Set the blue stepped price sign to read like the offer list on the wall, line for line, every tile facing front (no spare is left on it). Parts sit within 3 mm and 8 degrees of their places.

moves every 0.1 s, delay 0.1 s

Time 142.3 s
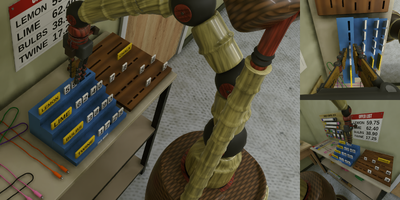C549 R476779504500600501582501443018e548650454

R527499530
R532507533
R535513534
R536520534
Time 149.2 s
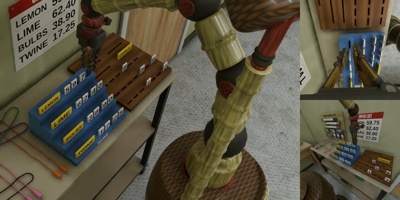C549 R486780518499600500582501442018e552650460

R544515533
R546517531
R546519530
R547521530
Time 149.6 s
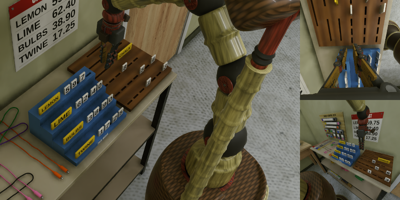C549 R503786533499600500582501442018e557652468

R547522530501500499500
R547522528
R546522527
R543520525
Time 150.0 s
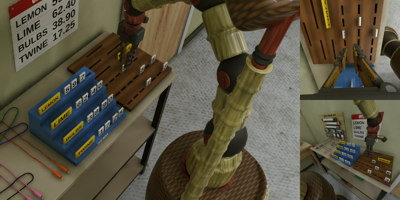C549 R522796545499600499582500443018e562656477

R538518522
R529513516
R520509510
R509503504
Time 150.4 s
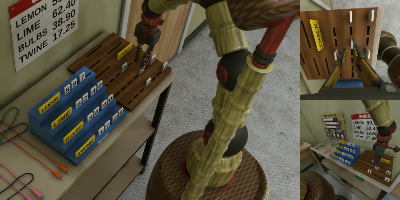C549 R538804554499600499582500443018e567660485

R503500500
hold
hold
hold
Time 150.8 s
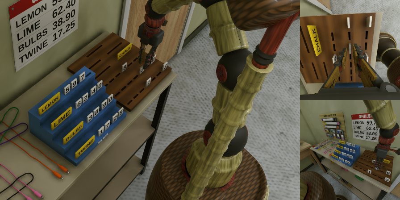C549 R541805556500600500582500443018e568661486

hold
R499498498
hold
hold
hold
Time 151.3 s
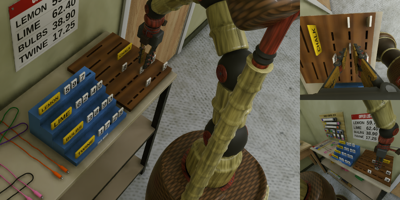C549 R540805556500600500582500443018e568661486

R500511499
R500522499500500499482
R500521499
R500509500500500500500
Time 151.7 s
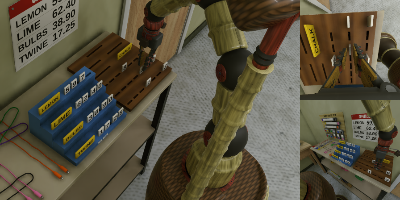C549 R540810555500600500582500443018e567664488

R500501499
R501499498
hold
hold
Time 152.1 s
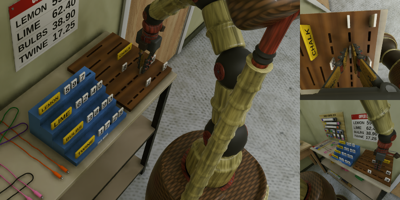C549 R540813556500600500582499443010e566665490

hold
R500497499
R500489499
R498479497
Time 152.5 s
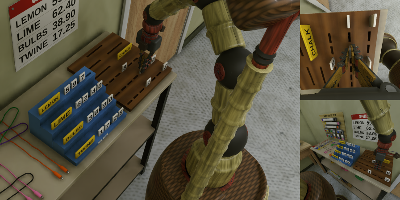C549 R540813556501600500582499443005e566665490

R488470490
R477467482
R467466476
R461467473
